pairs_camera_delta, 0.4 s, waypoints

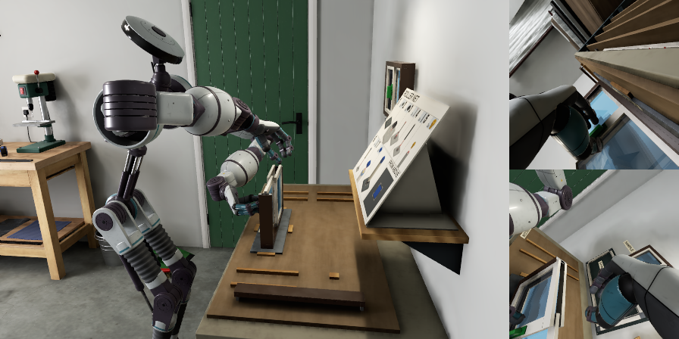R 97 -50 1404, 52 83 20, 54 -50 68, 28, tips 21 34 153, 30 82 154, 5 83 154. L 30 124 1447, 93 -12 -34, 26 -44 86, 29, tips 21 -32 153, 30 -82 155, 6 -81 154. Base. Camera 653, -4 -96 -28

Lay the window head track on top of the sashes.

R: position x=+0 y=+0 z=+0 grip=+13 thumb thumb_x=+0 thumb_y=-8 thumb_z=+0 index index_x=+0 index_y=+8 index_z=+0 middle middle_x=+1 middle_y=+7 middle_z=+0 | L: position x=-17 y=+2 z=+6 grip=-2 thumb thumb_x=+0 thumb_y=-2 thumb_z=+0 index index_x=+0 index_y=+0 index_z=+0 middle middle_x=+0 middle_y=-1 middle_z=+0 | base forward=+0 left=+0 turn_left=+0.0
